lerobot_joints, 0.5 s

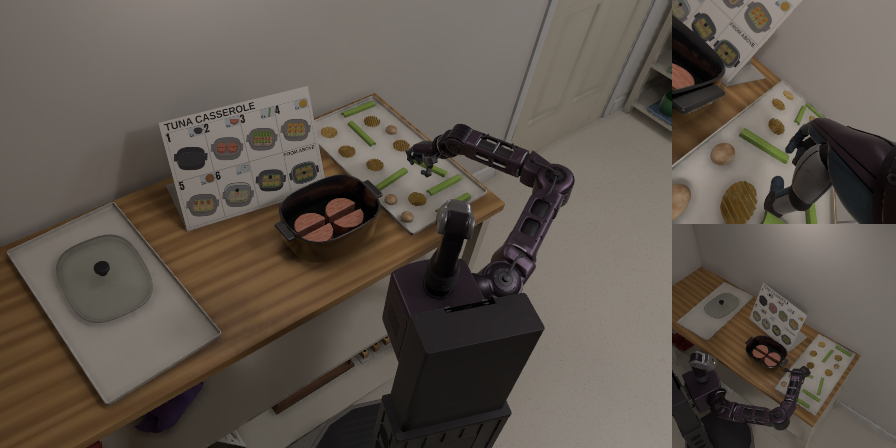R joints 111 51 -108 96 91 -51 27, 569 -173 102, -2 8 -100, 93 36 1, 21, tips 13 16 90, 14 62 91, 5 37 62, -8 34 55, -18 32 50. Torso joints 565. Base. Camera -684 495 1398, 63 -22 -74, -26 -96 6
{"j1.pos": 111.2, "j2.pos": 51.3, "j3.pos": -108.5, "j4.pos": 95.9, "j5.pos": 90.9, "j6.pos": -50.7, "j7.pos": 26.9, "grip.pos": 25, "thumb_x.pos": 13.4, "thumb_y.pos": 16.0, "thumb_z.pos": 90.2, "index_x.pos": 13.7, "index_y.pos": 61.6, "index_z.pos": 91.0, "middle_x.pos": 5.2, "middle_y.pos": 36.6, "middle_z.pos": 61.5, "ring_x.pos": -8.0, "ring_y.pos": 34.0, "ring_z.pos": 55.1, "little_x.pos": -18.3, "little_y.pos": 32.4, "little_z.pos": 49.7, "t1.pos": 565.3, "forward.pos": 0.0, "left.pos": 0.0, "turn_left.pos": 0.0}

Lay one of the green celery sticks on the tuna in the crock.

{"j1.pos": 106.8, "j2.pos": 59.3, "j3.pos": -108.1, "j4.pos": 87.5, "j5.pos": 94.1, "j6.pos": -49.2, "j7.pos": 7.3, "grip.pos": 26, "thumb_x.pos": 13.1, "thumb_y.pos": 15.9, "thumb_z.pos": 90.2, "index_x.pos": 13.7, "index_y.pos": 62.5, "index_z.pos": 91.0, "middle_x.pos": 5.1, "middle_y.pos": 36.6, "middle_z.pos": 61.5, "ring_x.pos": -8.0, "ring_y.pos": 34.5, "ring_z.pos": 54.9, "little_x.pos": -17.3, "little_y.pos": 32.5, "little_z.pos": 49.6, "t1.pos": 565.8, "forward.pos": 0.0, "left.pos": 0.0, "turn_left.pos": 0.0}
